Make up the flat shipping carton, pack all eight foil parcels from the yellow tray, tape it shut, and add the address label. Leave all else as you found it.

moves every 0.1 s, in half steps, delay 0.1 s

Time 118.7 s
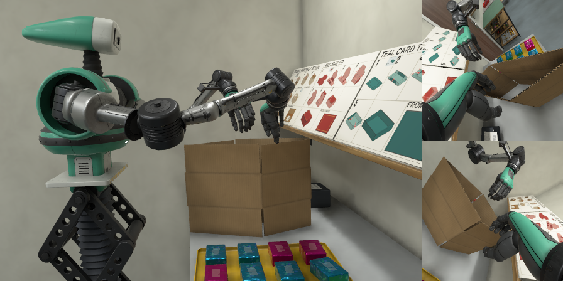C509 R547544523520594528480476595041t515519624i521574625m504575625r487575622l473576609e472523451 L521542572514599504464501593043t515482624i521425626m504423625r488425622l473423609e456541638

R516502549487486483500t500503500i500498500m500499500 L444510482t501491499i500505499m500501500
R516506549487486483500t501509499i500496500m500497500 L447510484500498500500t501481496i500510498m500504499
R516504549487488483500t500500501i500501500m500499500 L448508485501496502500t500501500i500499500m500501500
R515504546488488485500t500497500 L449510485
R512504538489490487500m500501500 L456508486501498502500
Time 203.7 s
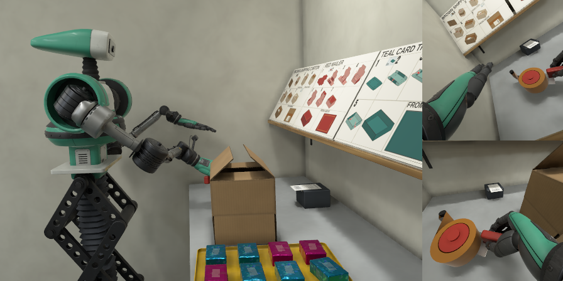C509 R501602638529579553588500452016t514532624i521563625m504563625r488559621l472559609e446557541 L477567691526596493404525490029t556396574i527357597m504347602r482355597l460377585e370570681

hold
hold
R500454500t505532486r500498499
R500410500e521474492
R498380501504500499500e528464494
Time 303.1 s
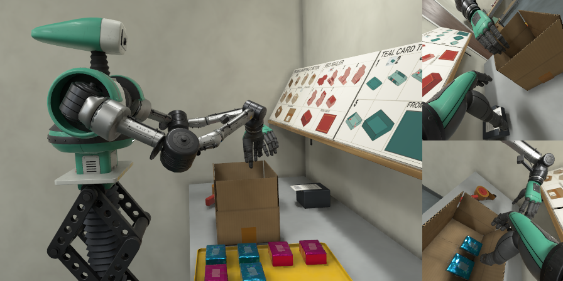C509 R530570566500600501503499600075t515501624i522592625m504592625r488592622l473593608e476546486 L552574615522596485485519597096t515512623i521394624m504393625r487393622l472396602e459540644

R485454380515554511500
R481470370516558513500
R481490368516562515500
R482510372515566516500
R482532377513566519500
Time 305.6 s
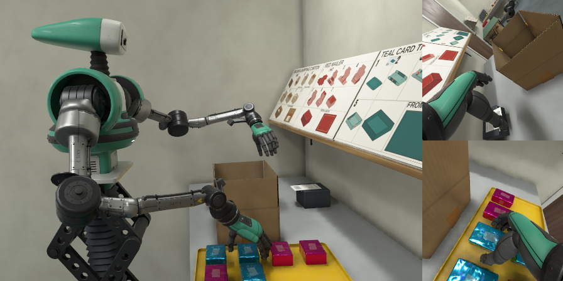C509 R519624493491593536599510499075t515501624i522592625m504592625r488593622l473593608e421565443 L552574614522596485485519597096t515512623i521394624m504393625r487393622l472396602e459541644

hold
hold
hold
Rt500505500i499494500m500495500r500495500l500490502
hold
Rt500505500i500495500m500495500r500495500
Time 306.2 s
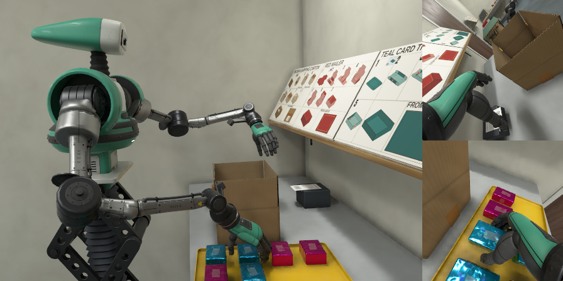C509 R519625493491593536600510499068t515505624i521587625m504588625r488589622l473585609e421565443 L552574614522596485485519597096t515512623i521394624m504393625r487393622l472396602e459541644

Rt500505500i500495500m500495500r500495500l500496500
Ri500495500m500495500r500495500l500496500
Rt500504500i500495500m500495500r500495500l500496500
Rt500504500i500495500m500495500r500495500l500496500
Rt500505500i500495500m500495500r500495500l500496500
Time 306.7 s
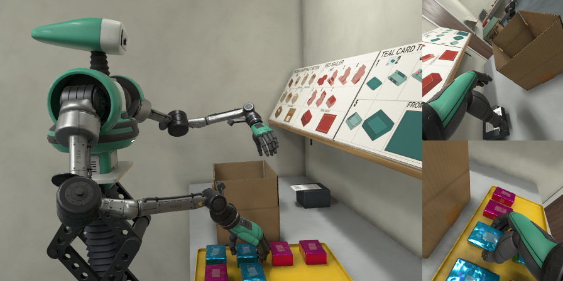C509 R519625493491593536600510499056t515510624i521581625m504581625r488581622l473579609e421565443 L552574614522596485485519597096t515512623i521394624m504393625r487393622l472396602e459541644

Rt500501500i500499500m500499500r500495500l500499500
Rt500505500i500499500r500496500
Rt500510500i500497500m500500499r500499500
Rt500514499i500495499m500498499
Rt500512499r500499500
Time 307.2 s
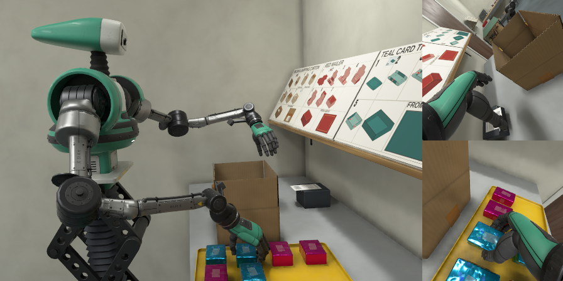C509 R519625493491593536600510499053t516512625i521580625m504580625r488579622l473578609e421565443 L552574614522596485485519597096t515512623i521394624m504393625r487393622l472396602e459541644

Rt500512499i500493500m500496500l500498500
Rm500495500
Rt499511499i500492500
Ri500493499r500498499l500501500
hold
hold
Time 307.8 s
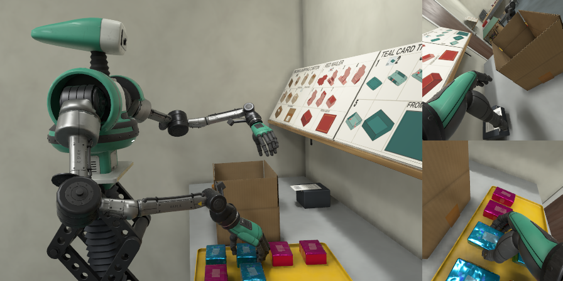C509 R519625493491593536600510499052t515512625i521579626m504579625r488579621l473578609e421565443 L552574614522596485485519597096t515512623i521394624m504393625r487393622l472396602e459541644

hold
R500478500
R501438502499498503500
R511402507495488510500
R526382514489472523500
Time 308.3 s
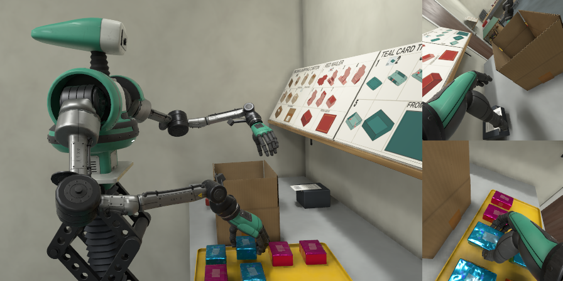C509 R520613494487593534599513502052t515512625i521579625m504579625r488579621l473578609e425562440 L552574614522596485485519597096t515512623i521394624m504393625r487393622l472396602e459541644

R537376520487460535500
R541374525486454542500
R539374530489450545500
R533378537494448547500
R520388548500444547500e627418589
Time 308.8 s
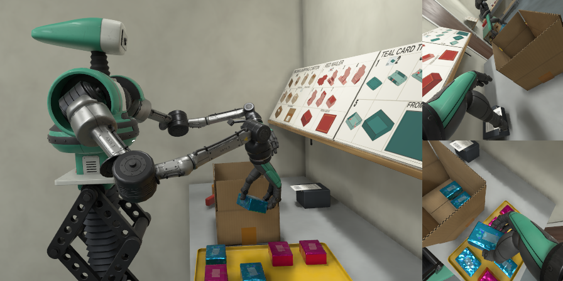C509 R528580500444582510578549538052t515512625i521579625m504579625r488579621l473578609e461550453 L552574614522596485485519597096t515512623i521394624m504393625r487393622l472396602e459541644

R507402559506442545500e605406587
R494416569511444541500e581406585
R481428582518444536500e562410586
R476432595525444527500e545414581
R475432603527448515500e530424581
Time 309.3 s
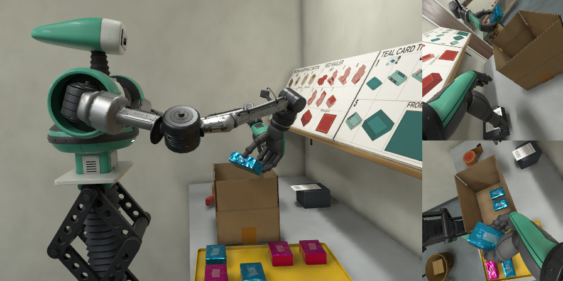C509 R525557519421558481526560576052t515512625i521579625m504579625r487579621l473578609e482525476 L552574614522596485485519597096t515512623i521394624m504393625r487393622l472396602e459541644

R471444611531450497500e519440561
R469470616535452480500e508460538
R468514608536458470500e500494511
R467558594534468460500e497526482
R472582573529476457500e492548467
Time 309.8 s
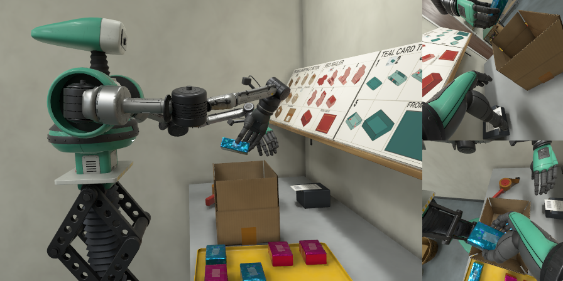C509 R518556548446579471498534594052t515512625i521579625m504579625r487579621l473578609e485518484 L552574615522596485485519597096t515512623i521394624m504393625r487393622l472396602e459541644

R479576553522482462500e490550474
R485552535516490475500e491540482
R493522515508496488500
R497506503
hold
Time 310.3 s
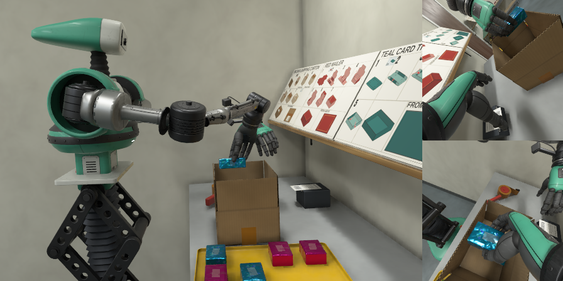C509 R515568556465590476494524597052t515512625i521579625m504579625r487579621l473578609e483526481 L552574615522596485485519597096t515512623i521394624m504393625r487393622l472396602e459541644

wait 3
R500500500
hold
hold
R497530497
R493564494
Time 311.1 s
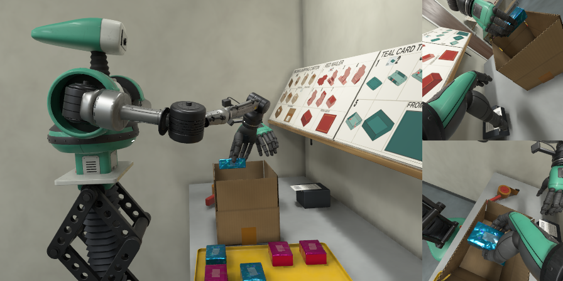C509 R515568556465590476494523597052t515512625i521579625m504579625r487579621l473578609e483527480 L552574615522596485485519597096t515512623i521394624m504393625r487393622l472396602e459541644

R493586492
R491592493
R491596493
R488598492
R488598492e486534503
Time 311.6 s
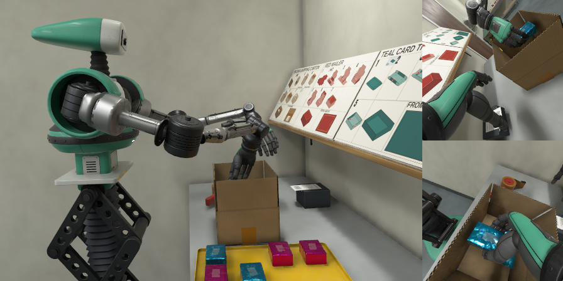C509 R513593554464590476494523597052t515512625i521579625m504579625r487579621l473578609e479539480 L552574614522596485485519597096t515512623i521394624m504393625r487393622l472396602e459541644

R488598492e485532506
R491592493e485532512
R493586494
R497564497
R497542499
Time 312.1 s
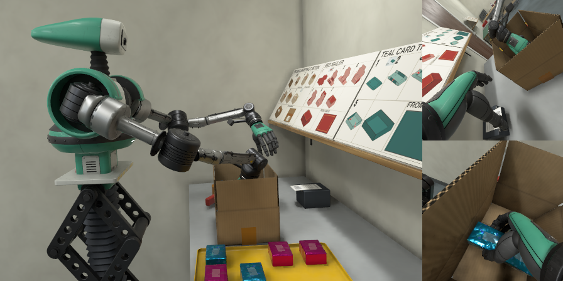C509 R511618552464590476494523597052t515512625i521579625m504579625r487579621l473578609e475547484 L552574614522596485485519597096t515512623i521394624m504393625r487393622l472396602e459541644

R498520501
hold
hold
hold
hold
R500502500t500509499i500495499m500498499r500499500
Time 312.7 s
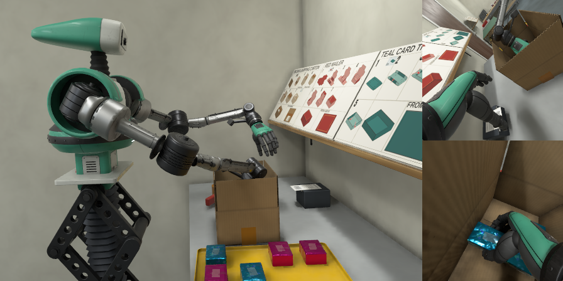C509 R511622552465590476494523597052t515512625i521579625m504579625r487579621l473578609e475548485 L552574615522596485485519597096t515512623i521394624m504393625r487393622l472396602e459541644

Rt500503500i500498500m500499500
R500502500t500499500i500501500m500501500r500501500
Rt500499500i500501500m500501500r500502500l500502500
Rt500499500i500502500m500502500r500502500l500503500
R500490500t500498500i500502500m500503500r500503500l500503500
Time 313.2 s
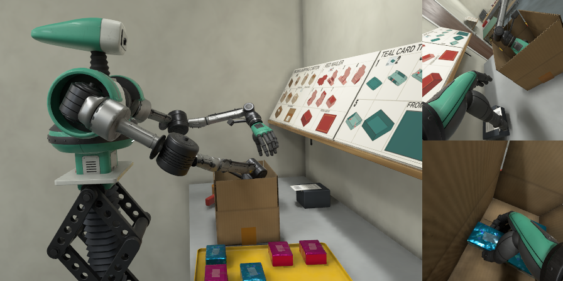C509 R511623552465590476494523597057t515509625i521581625m504581625r487581621l473580609e475548485 L552574614522596485485519597096t515512623i521394624m504393625r487393622l472396602e459541644

R503456501t500495500i500506500m500506500r500507500l500507500
R506418504t500491500i500510500m500510500r500511500l500510499
R507392508t500494500l500508499e519456476
R509380507l500504499
R510374509l500503499
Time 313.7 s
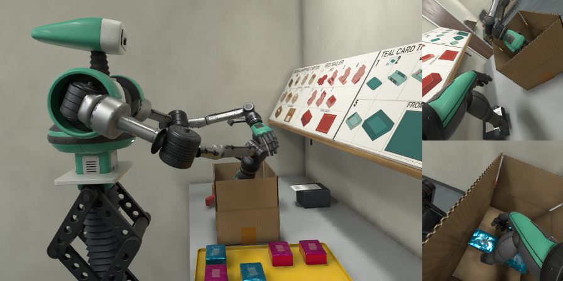C509 R512600554465591476494523597075t515502625i521591625m504591625r487592621l473591608e478540480 L552574614522596485485519597096t515512623i521394624m504393625r487393622l472396602e459540644

R512374508
R514374508500502500500
R516376498502508499500e515446490
R532394465506526498500e504454454
R548416429511546496500
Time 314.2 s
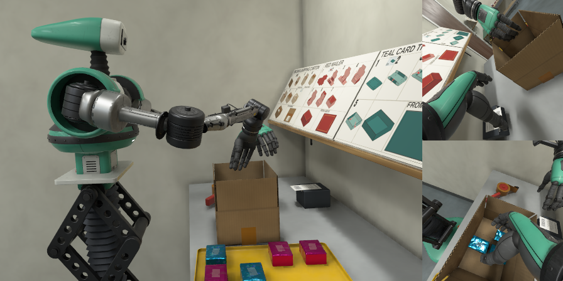C509 R518568552465592481504521598075t515502625i521591625m504592625r487592621l473593608e482527475 L552574615522596485485519597096t515512623i521394624m504393625r487393622l472396602e459540644

R553440403515558494500
R551460391516564496500
R543492386512566498500
R536520386509566501500e432506399
R534544391507568502500e432506415
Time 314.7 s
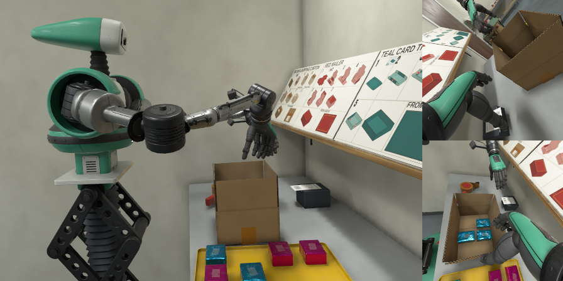C509 R531561525466593514559509580075t515502625i521591625m504592625r487592621l473593608e468526446 L552574614522596485485519597096t515512623i521394624m504393625r487393622l472396602e459541644

R533560400507568502500e434510431
R535574412504566500500e442510449
R534590421503564501500
R529600436502558499500
R521612447501552497500
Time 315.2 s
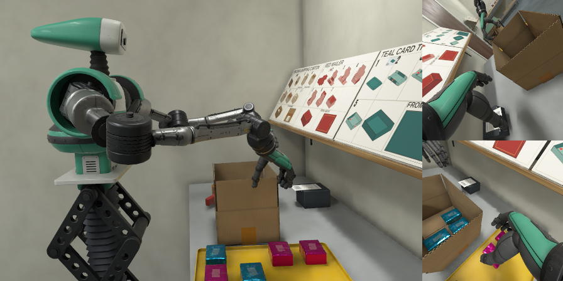C509 R539579504479592534593508536075t515502625i521591625m504592625r487592621l473593608e456529435 L552574614522596485485519597096t515512623i521394624m504393625r487393622l472396602e459540644

R515616456499546498500
R513616461499538498500
R509600473499526498500
R503580486499516498500
R500546496
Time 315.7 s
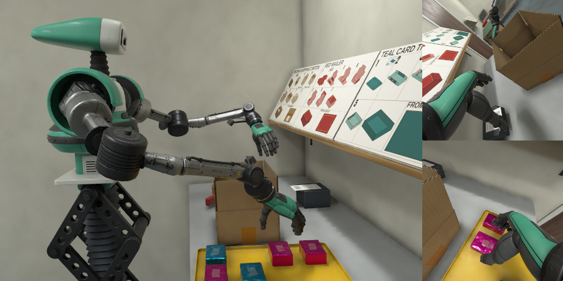C509 R543608493493592539600507503075t515502625i521591625m504592625r487592621l473593608e451537434 L552574614522596485485519597096t515512623i521394624m504393625r487393622l472396602e459540644

hold
hold
hold
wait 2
R501498502
hold
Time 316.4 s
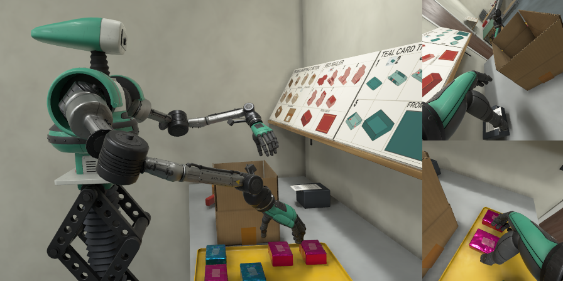C509 R543612493494592539600506501075t515502625i521591625m504592625r487592621l473593608e451539435 L552574614522596485485519597096t515512623i521394624m504393625r487393622l472396602e459540644

hold
hold
R499514503
R500530504e507508508
R500542504e509512512
R501544502e506516515
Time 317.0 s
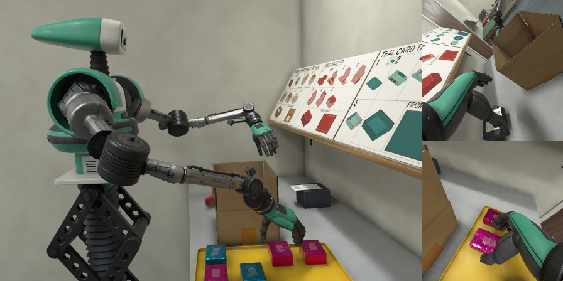C509 R544616494494592539600506501075t515502625i521591625m504592625r487592621l473593608e452541437 L552574614522596485485519597096t515512623i521394624m504393625r487393622l472396602e459541644

R498540501e503516514
R497530499e504512509
R498518501
R500506500
hold
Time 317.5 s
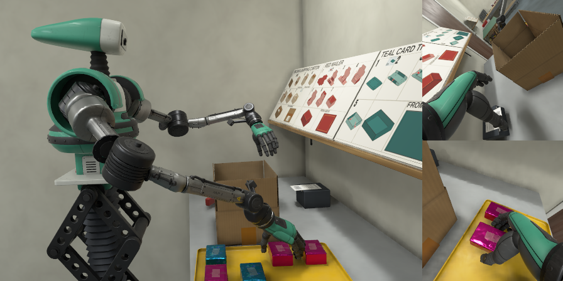C509 R543624494494592539600507501075t515502625i521591625m504592625r487592621l473593608e453544439 L552574614522596485485519597096t515512623i521394624m504393625r487393622l472396602e459541644

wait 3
Rt500504500i500495500m500495500r500494500l500491501
hold
Rt500504500i500495500m500495500r500494500l500492501
Rt500504500i500495500m500495500r500494500l500494500
Rt500504500i500495500m500495500r500495500l500494500
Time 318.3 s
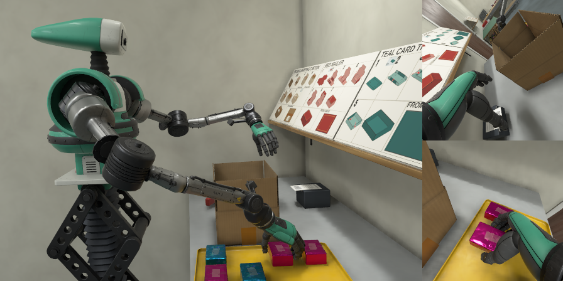C509 R543624494494592539600506501066t515506625i521586625m504587625r487586621l473583609e453544439 L552574614522596485485519597096t515512623i521394624m504393625r487393622l472396602e459541644

Rt500504500i500495500m500495500r500495500l500495500
Rt500504500i500495500m500495500r500495500l499494500
Rt500504500i500495500m500495500r500495500l500494500
Rt500499500i501500500m500495500r500495500l500495500
Ri500501500m500495500r500495500l500501500
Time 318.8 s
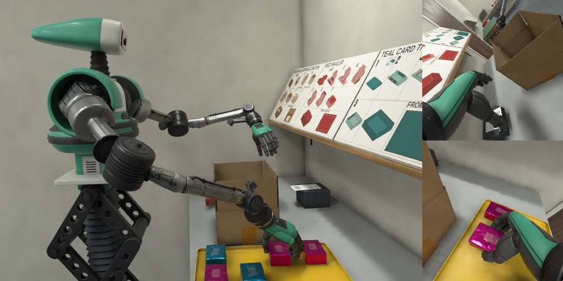C509 R543624494494592539600506501055t515509625i521579625m504579625r487578621l472574609e453544439 L552574614522596485485519597096t515512623i521394624m504393625r487393622l472396602e459541644

Rt500505500i500498500m500500499r500497500
Rt500511500i500495500r500500501
Rt500516499i500493499m500500499r500499500
Rt500513499m500498500
Rt500512499i500493499m500496500l500499500
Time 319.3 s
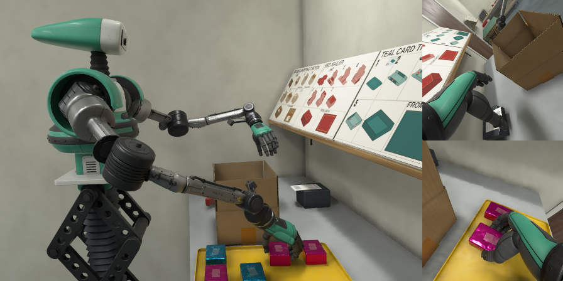C509 R543624494494592539600506501053t516511625i521579625m504579625r487576622l472576609e453544439 L552574614522596485485519597096t515512623i521394624m504393625r487393622l472396602e459541644

hold
hold
Rt499512499l500499500
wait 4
R498478501
R496442501502498499500
R489410506512492498500
R474394516526484495500
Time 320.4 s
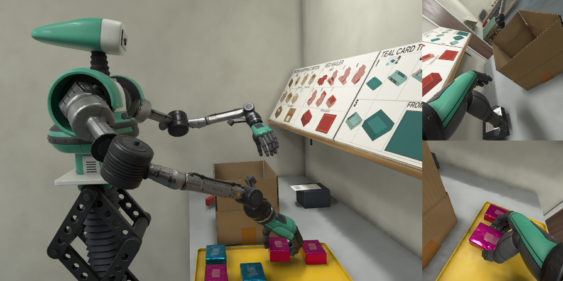C509 R543616494494591540600506502052t515511625i521579625m504578625r487576622l472575609e450540435 L552574614522596485485519597096t515512623i521394624m504393625r487393622l472396602e459541644

R463386520528474494500
R461382521519466493500
R465378522504462494500
R468376523489460493500
R471380532479456495500e516458496
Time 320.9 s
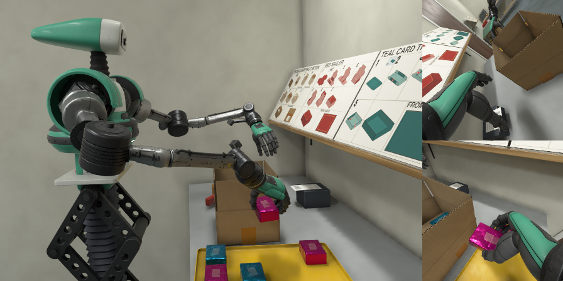C509 R534588499488585551597499526052t515511625i521579625m504578625r487576622l472575609e444532428 L552574614522596485485519597096t515512623i521394624m504393625r487393622l472396602e459541644

R471388549475450496500e540470515
R473408576482446498500e557488532
R474440602494446500500
R476470618503446501500
R479490625506446500500
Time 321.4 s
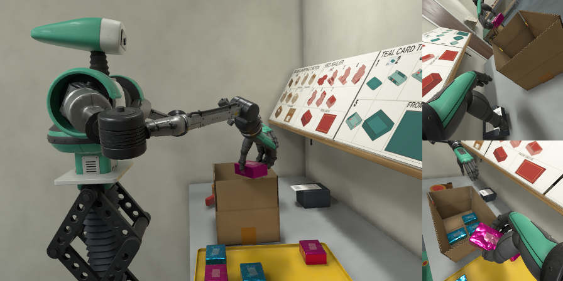C509 R526562518472592527572502570052t515511625i521579625m504578625r487576622l472575609e459527437 L552574614522596485485519597096t515512623i521394624m504393625r487393622l472396602e459541644

R479502625506446500500
R477510626502444499500e569514598
R476516624497442499500e569504615
R474520625493440498500e563498634
R474520612491444499500
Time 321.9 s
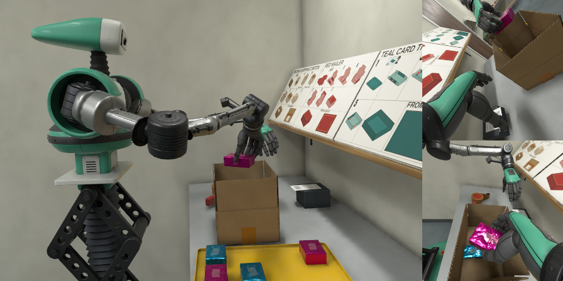C509 R520564548462592512531500595052t515511625i521579625m504578625r487576622l472575609e475531459 L552574614522596485485519597096t515512623i521394624m504393625r487393622l472396602e459541644

R479516591491452499500
R484512559494468500500
R492504524
hold
hold
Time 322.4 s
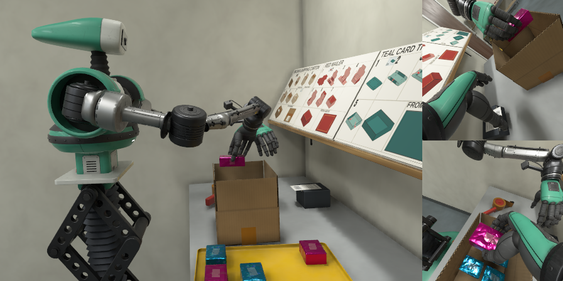C509 R515568568461592492495507600052t515511625i521579625m504578625r487576622l472575609e483529486 L552574615522596485485519597096t515512623i521394624m504393625r487393622l472396602e459540644

hold
hold
R497530503
R493564505
R491586505
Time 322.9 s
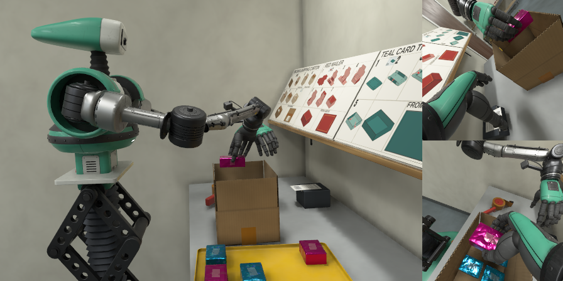C509 R515572568461592492496507600052t515511625i521579625m504578625r487576622l472575609e482532486 L552574615522596485485519597096t515512623i521394624m504393625r487393622l472396602e459540644

R491594505e489534511
R489598506e488534513
R490598508e485536518
R490600508i499493500m501497500r501497499
R490598508
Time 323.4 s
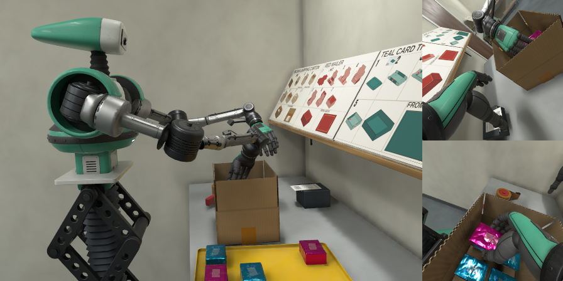C509 R512599570461592492496507600052t515511625i521579625m504578625r487576622l472575609e478542491 L552574614522596485485519597096t515512623i521394624m504393625r487393622l472396602e459541644

R489594506
R491586505
R496566501
R498542501
R500520500
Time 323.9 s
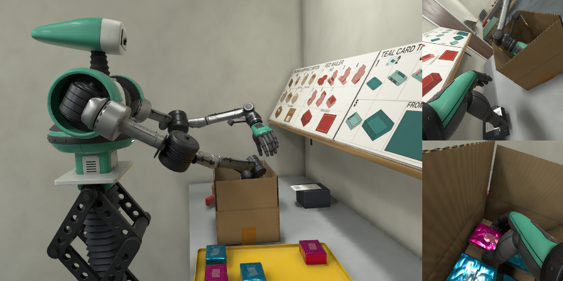C509 R510621572461592492496506600052t515511625i521578626m504578626r488576621l472575609e474549500 L552574615522596485485519597096t515512623i521394624m504393625r487393622l472396602e459540644

hold
hold
hold
hold
R500500500t499509499i500495499m500498499r500498500
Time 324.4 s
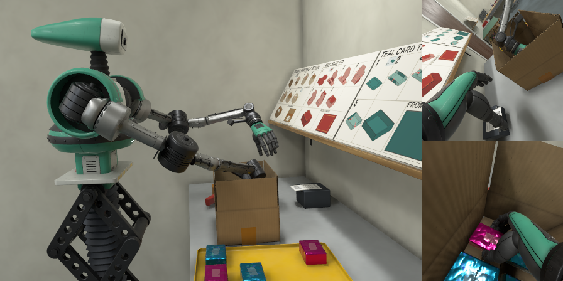C509 R510622572461592492496506600052t515511625i521578626m504578626r488576621l472575609e473549501 L552574614522596485485519597096t515512623i521394624m504393625r487393622l472396602e459540644

R500502500t500503500i500498500m500499500r500499500
R500502500t500499500i500501500m500501500r500501500l500501500
R500502500t500499500i500502500m500502500r500501500l500502500
R500498500t500499500i500502500m500502500r500502500l500503500
R500490500t500498500i500503500m500503500r500503500l500503500
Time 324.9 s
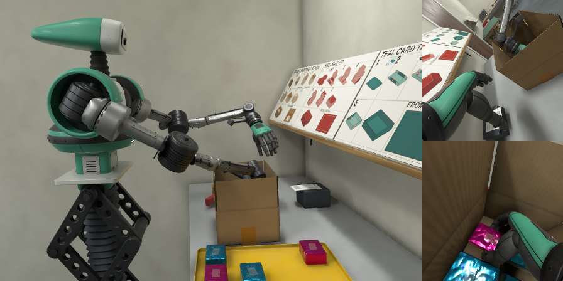C509 R511623572461592492496506600057t515508625i521580626m504580626r488578621l472576609e473549501 L552574614522596485485519597096t515512623i521394624m504393625r487393622l472396602e459540644

R504454499t500495500i500507500m500507500r500507500l500506500
R507414495t500491500i500511500m500512500r500514500l500516499e522472451
R508384493t500494500e526460445
R509370490t500498500r500507500e526454454
R512366491e523452466
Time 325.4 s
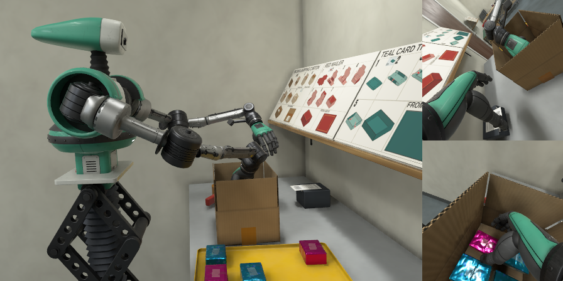C509 R512599570462592492496506600076t515501625i521592626m504592626r488592622l472593608e478542490 L552574614522596485485519597096t515512623i521394624m504393625r487393622l472396602e459540644

R513366489e522448473
R510368481498504501500e518448468
R508376465497512499500e511452449
R501408427491532493500
R491440390485552489500
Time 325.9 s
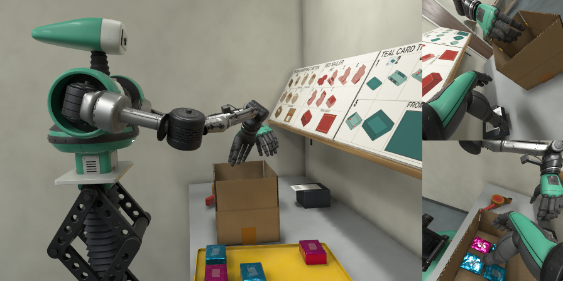C509 R515567561464593494508510599076t515501625i521592626m504592626r488592622l473592608e481529474 L552574615522596485485519597096t515512623i521394624m504393625r487393622l472396602e459541644

R485460369484564485500
R484472367484566485500
R485486375483566483500e425466379
R487502385485566482500e418468396
R482522396485568484500
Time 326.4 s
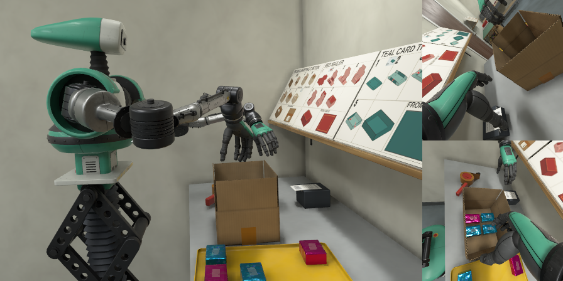C509 R512561527478597498566516573076t515501625i521592626m504592626r488592622l473592608e462521438 L552574614522596485485519597096t515512623i521394624m504393625r487393622l472396602e459541644

R472540404487568488500
R463562413490568491500
R457584424491566493500
R461606442493556494500
R467620457494546496500
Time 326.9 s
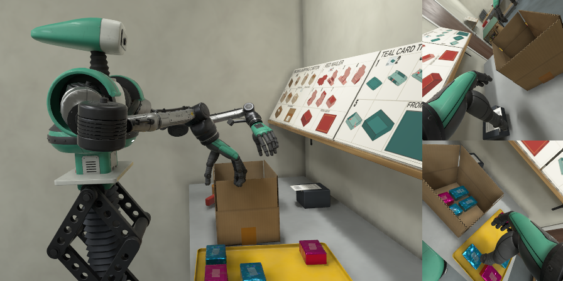C509 R503580505487599501597513520076t515501625i521592626m504592626r488592622l473592608e442522425 L552574614522596485485519597096t515512623i521394624m504393625r487393622l472396602e459541644

R474628469495536498500
R479628478497528497500
R486612486497518497500e505538513
R491588493497510497500e509530514
R494550496
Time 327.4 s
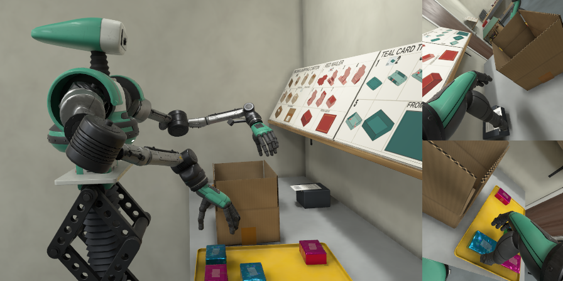C509 R498611499489599501599511496076t515501625i521592626m504592626r488592622l473592608e441532427 L552574614522596485485519597096t515512623i521394624m504393625r487393622l472396602e459540644

hold
hold
hold
R494514502
R486528503
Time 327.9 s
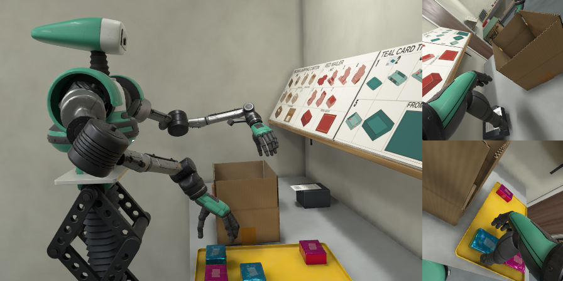C509 R497613499490599500599510496076t515501625i521592626m504592626r488592622l473592608e441532427 L552574614522596485485519597096t515512623i521394624m504393625r487393622l472396602e459540644

R486540503500498500500
R492546501
R496542501
R498532501
R500516500
